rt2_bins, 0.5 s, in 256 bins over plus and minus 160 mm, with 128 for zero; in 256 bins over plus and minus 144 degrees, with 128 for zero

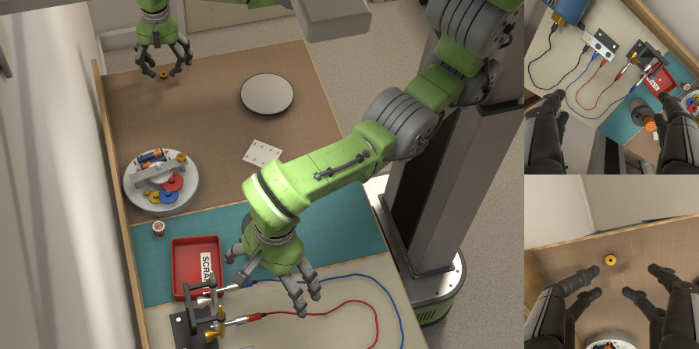R 530 -273 58, 2 9 -100, -98 17 0, 68, tips 18 -24 146, 18 60 147, -18 23 146, -18 -23 146. L 455 414 271, 0 0 -100, 60 -80 0, 126, tips 18 74 147, 18 -74 147, -18 -74 147, -18 74 147. Base. Camera 616 910 1347, -15 -54 -83, -97 26 1

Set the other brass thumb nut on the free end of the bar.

0 128 128 128 128 128 128 160 128 128 128 128 112 128 128 128 128 128 128 128 128 128 128 128 128 128 0 128 128 128 128 128 128 128 128 128 128 128 128 128 128 128
